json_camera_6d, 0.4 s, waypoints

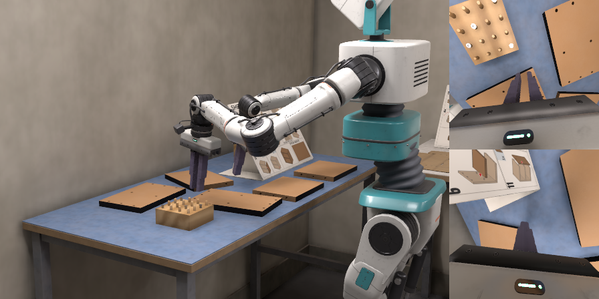R 43 76 2333, -16 85 50, 43 51 -74, 0. L -85 112 2043, -9 94 32, -73 -28 62, 18. Base. Camera 605, 0 -98 -21
{"right": {"position": [0.043, 0.076, 2.333], "rotation": [0.888, -0.099, 0.449, 0.432, 0.511, -0.743], "gripper": 0.000}, "left": {"position": [-0.085, 0.112, 2.043], "rotation": [-0.678, 0.176, -0.714, -0.730, -0.280, 0.624], "gripper": 0.018}, "base": [0.000, 0.000, 0.000]}

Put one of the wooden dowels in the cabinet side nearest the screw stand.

{"right": {"position": [0.043, 0.076, 2.333], "rotation": [0.888, -0.099, 0.448, 0.432, 0.511, -0.743], "gripper": 0.000}, "left": {"position": [-0.054, 0.123, 1.921], "rotation": [-0.506, 0.178, -0.844, -0.862, -0.105, 0.495], "gripper": 0.018}, "base": [0.000, 0.000, 0.000]}
